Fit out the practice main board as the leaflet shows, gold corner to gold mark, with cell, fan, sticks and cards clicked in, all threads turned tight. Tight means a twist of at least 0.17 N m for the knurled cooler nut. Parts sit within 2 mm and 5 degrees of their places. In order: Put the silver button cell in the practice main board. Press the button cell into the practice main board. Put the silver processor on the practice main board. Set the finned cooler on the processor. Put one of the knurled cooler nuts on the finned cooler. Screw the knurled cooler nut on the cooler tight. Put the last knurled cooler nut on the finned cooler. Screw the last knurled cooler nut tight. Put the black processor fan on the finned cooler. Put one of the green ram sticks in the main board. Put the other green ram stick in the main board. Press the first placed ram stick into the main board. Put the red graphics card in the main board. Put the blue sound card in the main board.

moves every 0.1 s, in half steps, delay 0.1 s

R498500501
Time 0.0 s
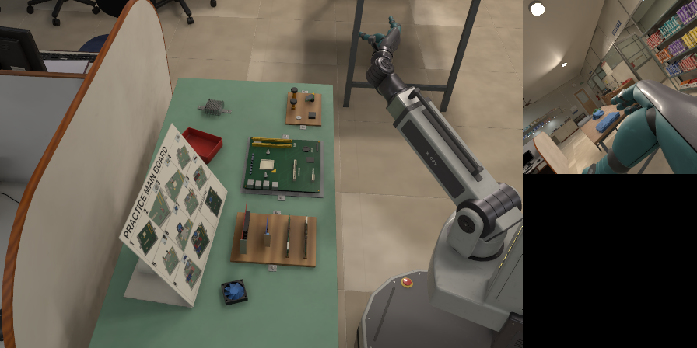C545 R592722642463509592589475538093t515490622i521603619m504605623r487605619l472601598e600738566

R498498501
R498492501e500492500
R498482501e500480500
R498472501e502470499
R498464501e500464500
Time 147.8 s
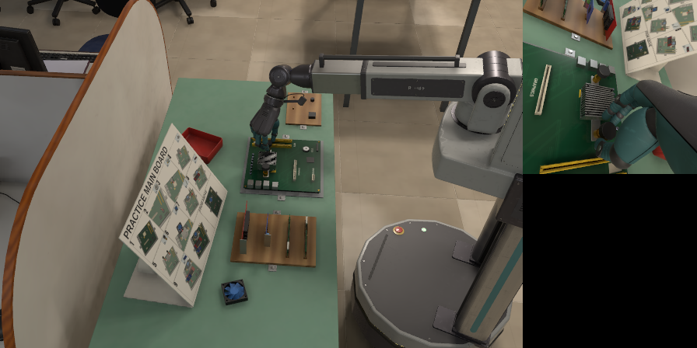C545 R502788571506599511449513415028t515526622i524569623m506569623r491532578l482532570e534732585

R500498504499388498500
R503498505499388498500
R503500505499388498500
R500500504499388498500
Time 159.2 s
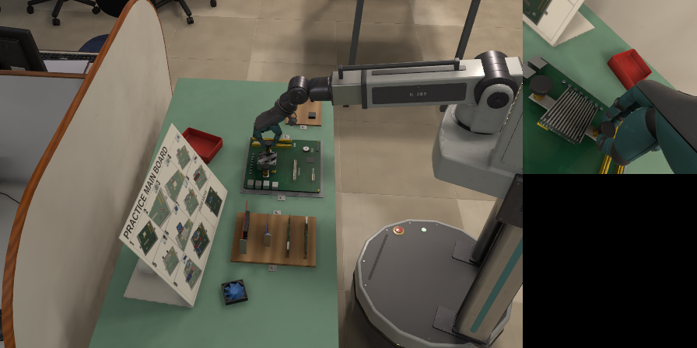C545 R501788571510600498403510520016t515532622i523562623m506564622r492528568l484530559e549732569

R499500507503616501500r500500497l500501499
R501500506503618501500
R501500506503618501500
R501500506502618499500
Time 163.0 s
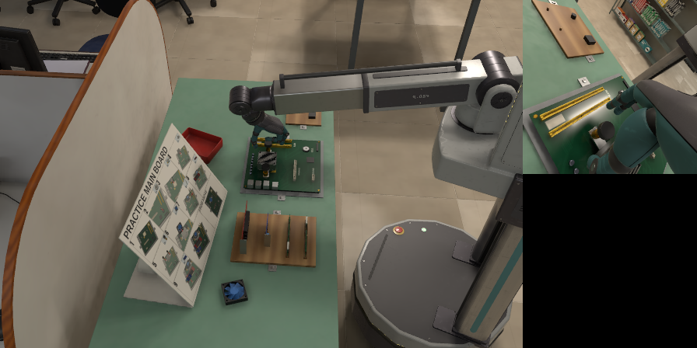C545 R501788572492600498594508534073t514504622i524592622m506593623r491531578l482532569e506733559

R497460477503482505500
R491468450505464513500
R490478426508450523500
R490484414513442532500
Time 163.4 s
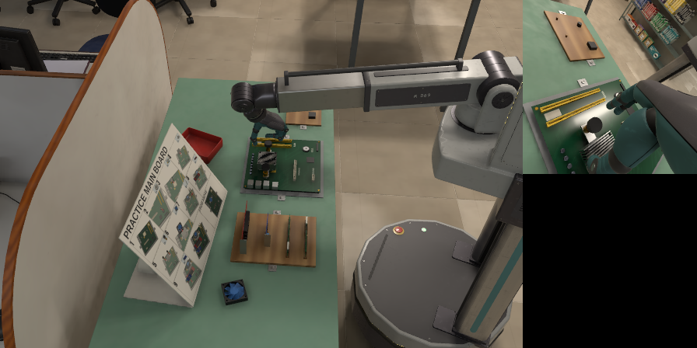C545 R500781566488599498588512546073t514504622i524592622m506592623r491531578l482533570e509726551

R490488410515438535500
R488490406515438537500
R487494405515440537500
R486496403517442536500
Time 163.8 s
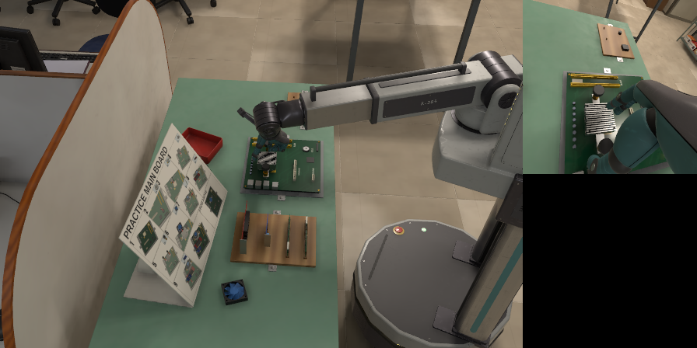C545 R497778547465594498555523580073t514504622i524592622m506592623r491531578l482533570e527724528

R485498401519442535500
R484500402520444533500
R483500398522444529500
R483502400524446523500
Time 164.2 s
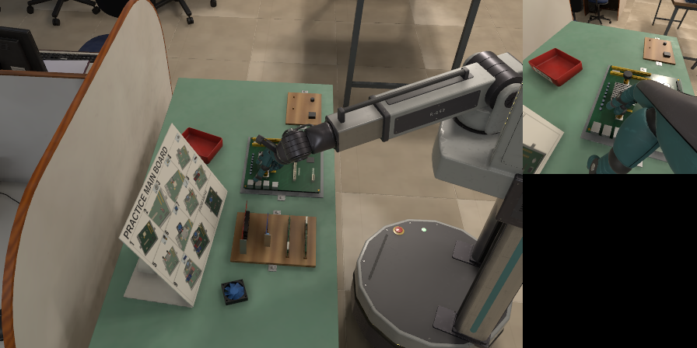C545 R494777528447584492516520597073t514504622i524591622m506592623r491531578l482533570e545729511

R482504399524446519500
R481506397525444514500
R478504396530444509500
R477506399530446502500
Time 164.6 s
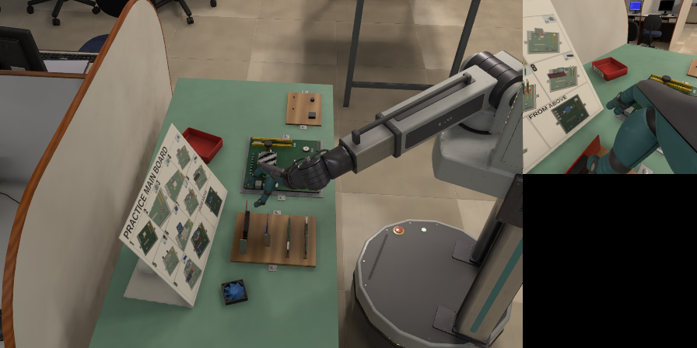C545 R490777502439577482469498595073t514504622i524592622m506592623r491531578l482533570e554737497

R477508399531444495500
R475508400534444491500
R476510401535442485500
R475512402534442479500
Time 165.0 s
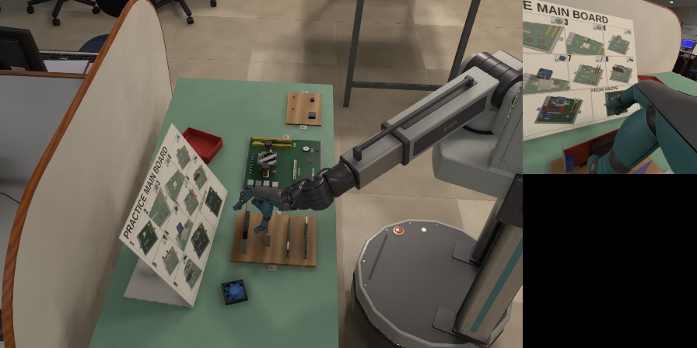C545 R486779479449584479435478572073t514504622i524591622m506592623r491531578l482533570e553740486

R474512405532442476500
R477516406532440471500
R476522409531438470500
R475526411528436467500
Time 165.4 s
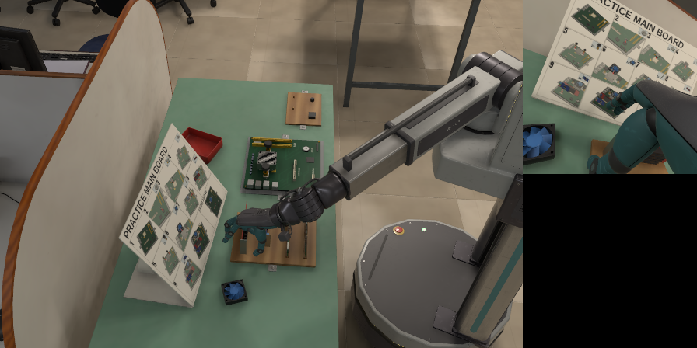C545 R483781461469594484411476538073t514504622i524591622m506592623r491531578l482533570e544737475

R477532419523436467500
R481540431519440472500
R485542451512456480500
R490542473505474488500
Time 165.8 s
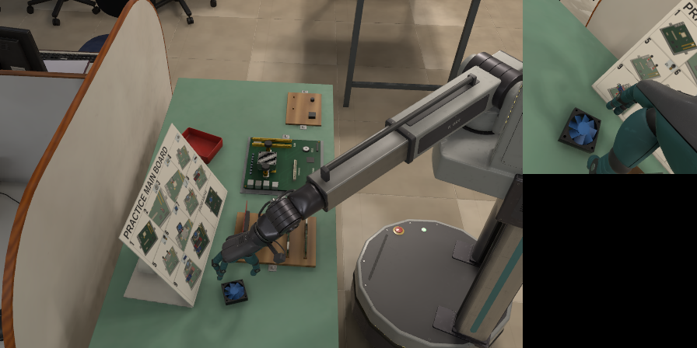C545 R480789441497600498401497485073t514504622i524591622m506592623r491531578l482533570e529736464

R493528492499488494500
hold
hold
hold
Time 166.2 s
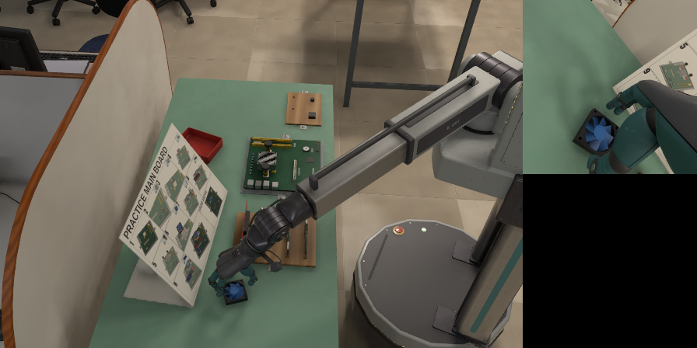C545 R479795437503600501404503473073t514504622i524591622m506592623r491531578l482533570e524740462

R496512502
R493522504498502501500
R494528506
R497524504
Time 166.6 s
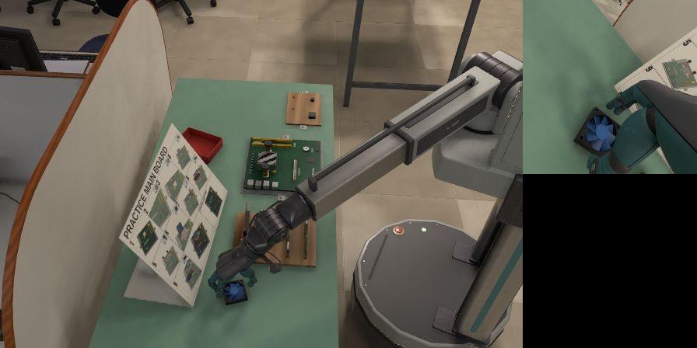C545 R478797437502600500404502474073t514504622i524591622m506592623r491531578l482533570e524742462

R501516502
hold
hold
hold
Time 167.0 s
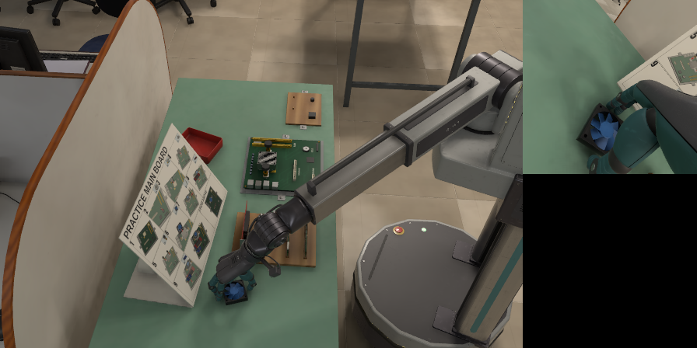C545 R478801437502600500403502474073t514504622i524591622m506593623r491531578l482533570e524746463

Rt501501500i500498500m500498500
Rt501505500i500495500m500494500
Ri500495500
Rt500504500i500493500m500495500
Rt500502500i500492500m500495500
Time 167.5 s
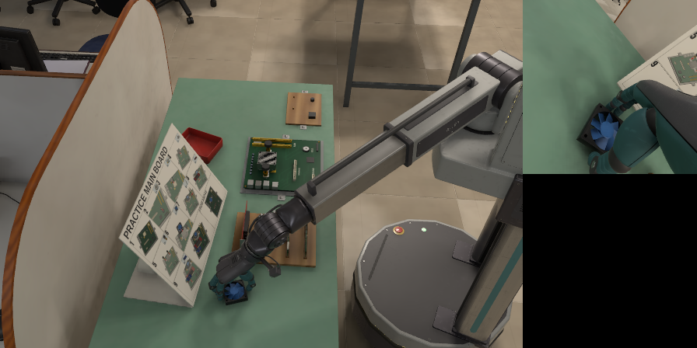C545 R478801437502600500403502474064t515508622i524587623m506588623r491531578l482533570e524746463

Rt500502500i500492500m500495500
Rt500502500i500493500m500495500
Rt500498500i500499500m500495500
Rm500495500
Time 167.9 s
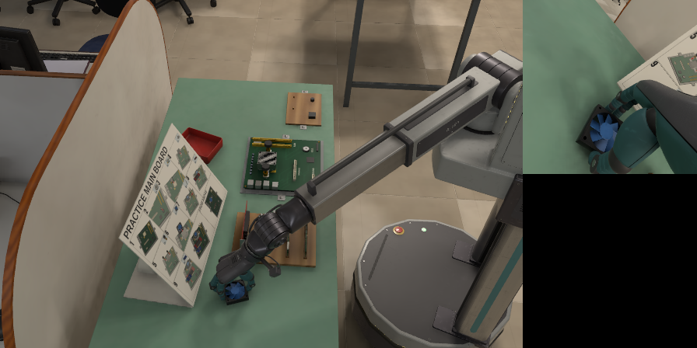C545 R478801437502600500403502474058t515508622i524580623m506583623r491531578l482533570e524746463

Rm500495500
Rm500496500
Rm500499500
Rt500518499i499490500m500493499r500499498l501500499
Rt502535493i498482498m500485496r500499496l501499497
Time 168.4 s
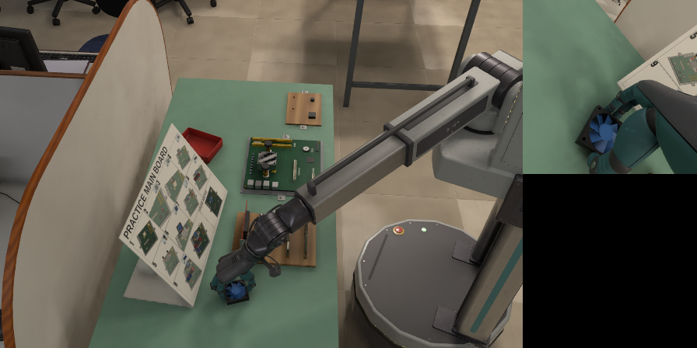C545 R478801437502600500403502474059t515506622i524580623m506580623r491531578l482533570e524746463

Rt504546486i498475496m499477493l502499496
Rr500499496l502499496
R499496503t504545485i497472495m499474492r500499496l502500496
R498476505r500499496l501499496
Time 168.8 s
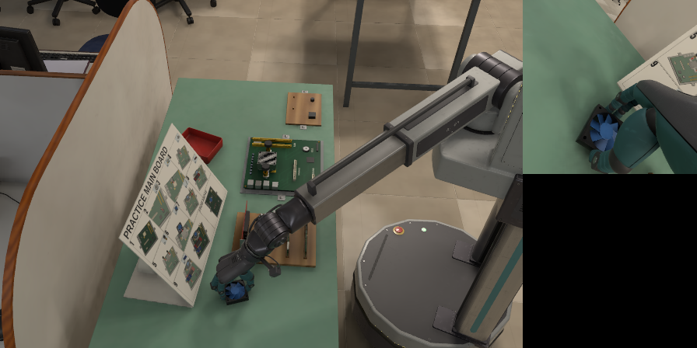C545 R478801437502600500403502474053t515511623i524579623m506579623r491530575l483531566e524746463

R499452510i497472494r500499496l501499496
R504424528500502500500t504545484r500499496l500499496
R510410547500504500500r500499496l500500497
R514414572500506500500r500499496l500500497
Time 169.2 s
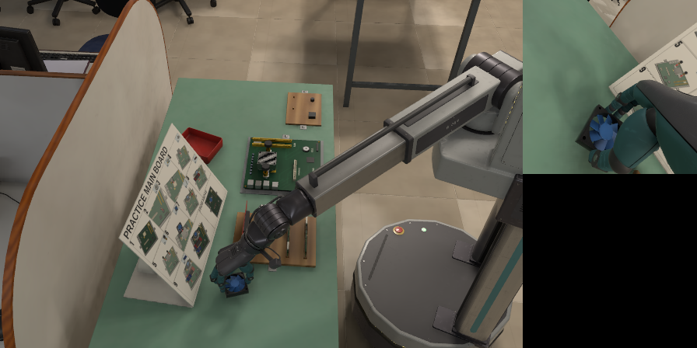C545 R478791440502600500403502475053t515510623i524578623m506579623r492529571l484530561e524737465

R516424593500508500500r500499496
R518440606500510500500r500500496l500501498
R520456612502510499500
R522468617502508499500
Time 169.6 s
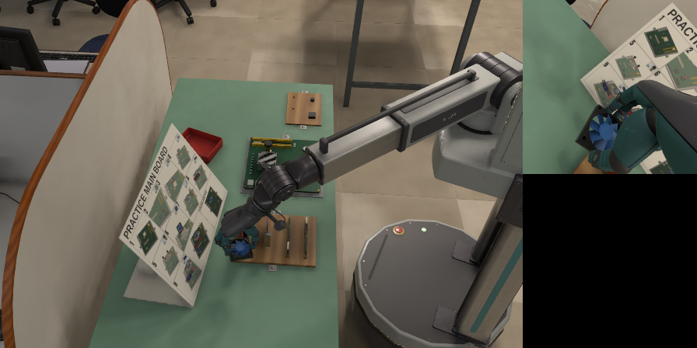C545 R482775458502600500402501480053t515510623i524578623m506579623r492528567l483531557e530723480

R523476619501508497500r500500497
R523482622501510497500
R521488623500510500500
R522496620500508500500
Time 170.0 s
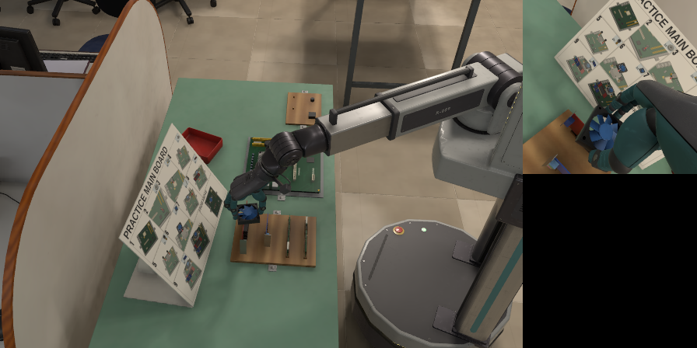C545 R487769483503600500401502487053t515510623i524578623m506579623r492528565l483531556e536718501

R523500622502508499500
R523504622502510499500
R523508622502510499500
R523512622502510499500t503545483m500475492r500501498
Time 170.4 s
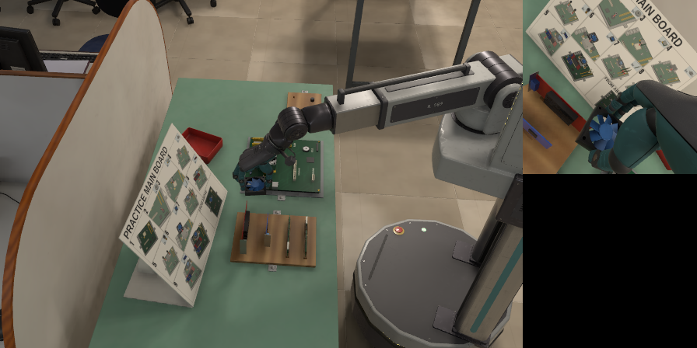C545 R491769509502600499400502493053t515510623i524578623m506579623r492528564l483532556e542718522

R522516617502508499500
R522522620503510501500
R522528617500510500500
R521536611500510500500
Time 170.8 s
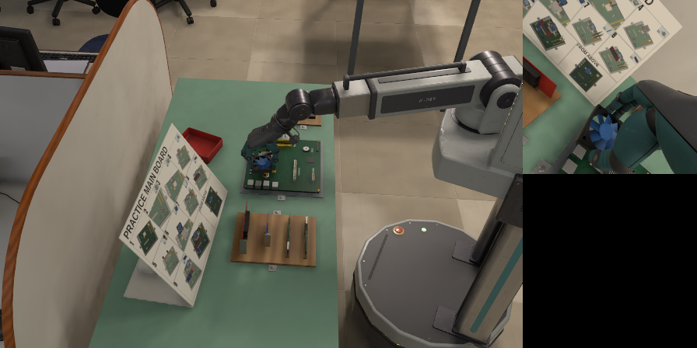C545 R496773535502600500400502500053t515511623i524579623m507579623r492529564l483532556e548721541

R518540601502510499500
R513544575
R509542545502504499500
R503528523
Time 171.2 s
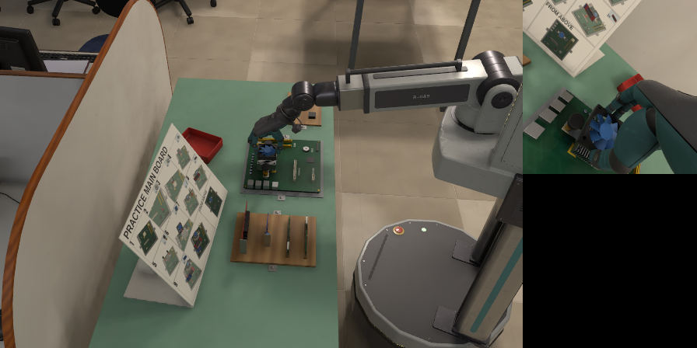C545 R500781555502600499400503506053t515511623i524579623m507579623r492529564l483532556e551728557

hold
hold
hold
hold
R496506502498502501500
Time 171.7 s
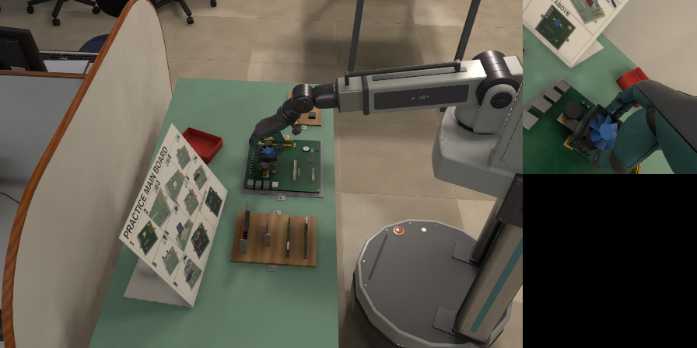C545 R500785558503600500400503507053t515511623i524579623m507579623r492529564l483532556e552730558

R495512503
R496514502
R498510501
R499510503
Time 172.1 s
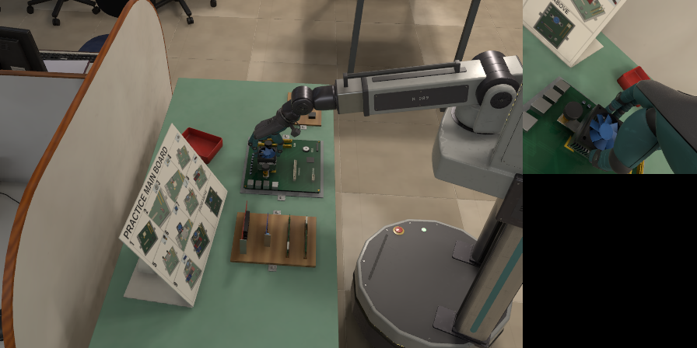C545 R500787558502600499400502508053t515511623i524579623m507579623r492529564l483532556e551732558

R499508503
R499506503
hold
hold
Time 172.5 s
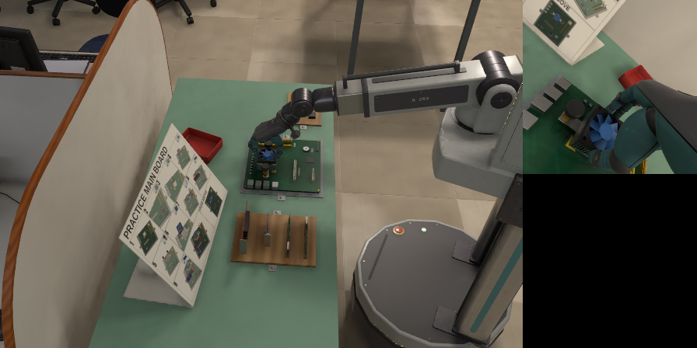C545 R500789558502600500400502508053t515511623i524579623m507579623r492529564l483532556e551734558

R499506503
R499512503
R498518501
R498524501
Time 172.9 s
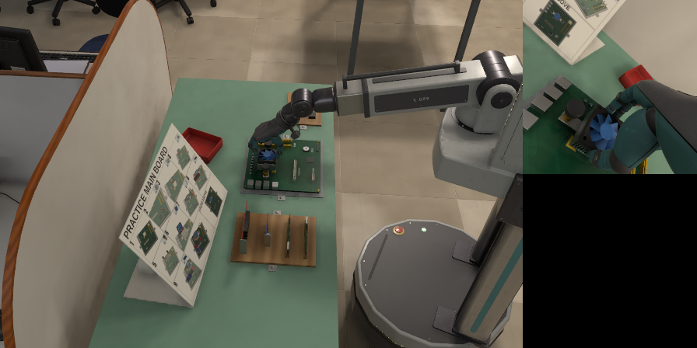C545 R500789558502600499400502508053t515511623i524579623m507579623r492529564l483532556e551734559

R499528503t505546483i497473495m499475492
R498530501
R498530501
R498530501
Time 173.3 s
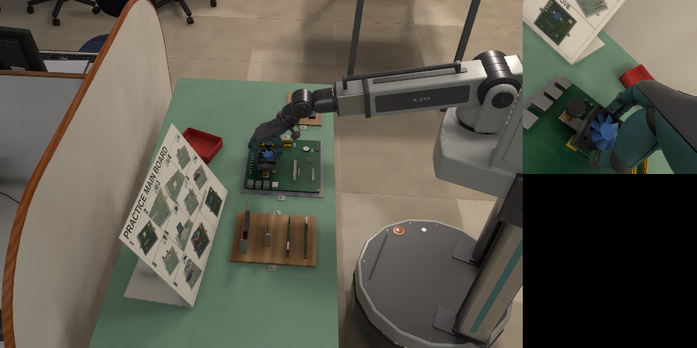C545 R500789558502600499400502508053t515511623i524579623m507579623r492529564l483532556e551735559

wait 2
R498520501
R498510501
R498502501
R498496501
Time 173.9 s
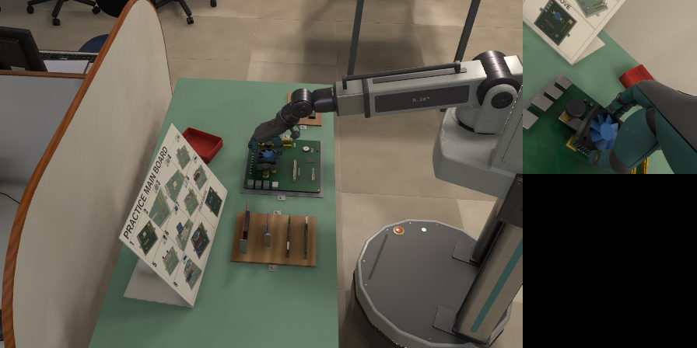C545 R500789558503600499400503508053t515510623i524579623m507579623r492529564l483532556e550734559

R501496502
R501496502499500503500
hold
hold
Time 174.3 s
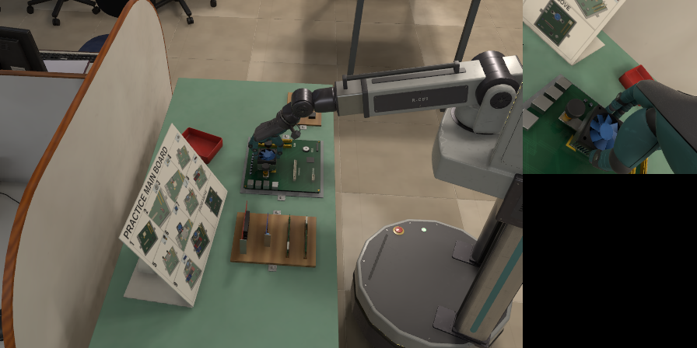C545 R500789558502600499400502508053t515511623i524579623m507579623r492529564l483532556e551734559

R498498501t503537490i498479497m499481495r500500499
Rt501513499i500493500m500493499
R498496501t500499500i500501500m500501500r499500500l499500500
Rr499500500l500500499
Ri500501500m500501500r500500499l501500500
Rt501501500i500501500m500501500r501500500l501500500
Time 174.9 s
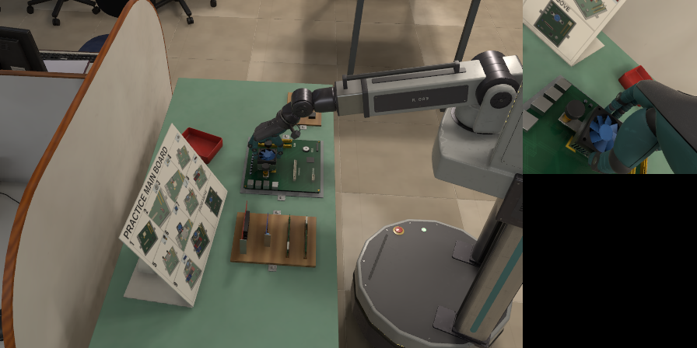C545 R499788558502600499400502508058t514507623i524580623m507581623r492529564l482531556e551734559

Rt501499500i500503500m500503500l500500501
Rt501496499i500507500m500506500r500500503l500500505
Rt501495498i500510499m500509499r499501507l500500508
Rt500498499i500507500m500506500r499501505l500500510
Rt500501500i500502500l500500505
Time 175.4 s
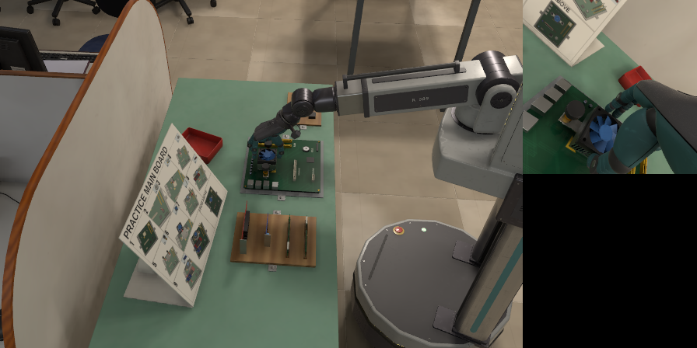C545 R499788558501600499400501508067t515504622i524587623m507587623r492529567l483531560e551734558

Ri500499500r499502507l500500506
Rt500502500
Rr500500505l500500504
Rr500500502l500501502
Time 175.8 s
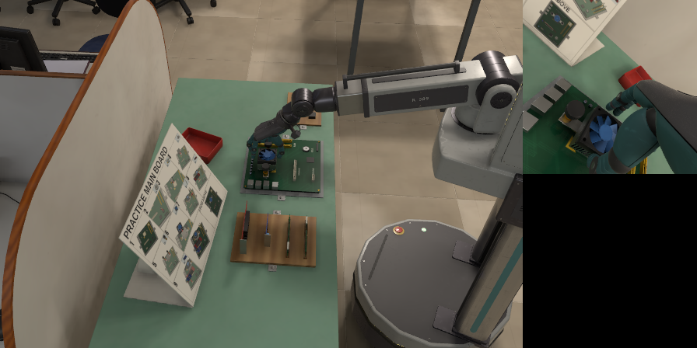C545 R499788558501600499400502508069t515505622i524589623m507590623r491531576l482531567e551734559

Rr500500501l500501502
hold
Rl500501502
R499496503
R499484503
R499470503
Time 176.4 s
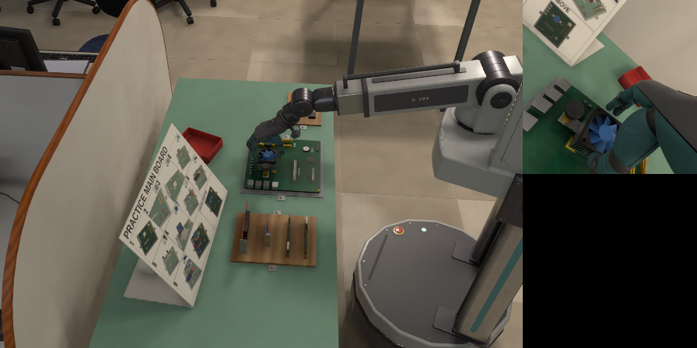C545 R499788558501600499400502508068t515506622i524589623m507590623r491531578l482532570e551733559

R501458502
R502458504
R500474504
R499492503
